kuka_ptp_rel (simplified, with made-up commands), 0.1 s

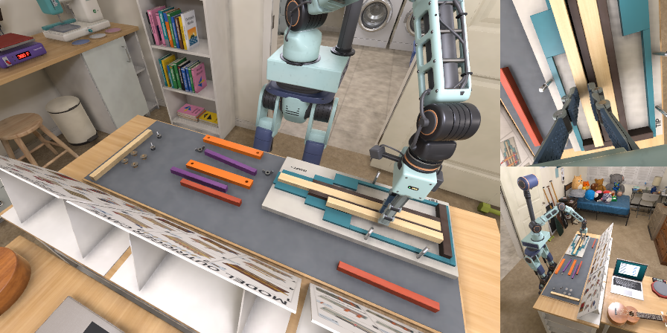R joints -53 58 -19 78 22 48 117, 481 388 78, 0 0 -100, -100 0 0, 19. Torso joints 426. Base. Camera 951 230 610, -64 -31 -71, -42 91 -1

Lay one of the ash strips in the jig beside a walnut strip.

PTP_REL {A1 -0.09, A2 -0.01, A3 0.02, A4 0.03, A5 0.01, A6 -0.02, A7 0.09}
GRIP(0.0)
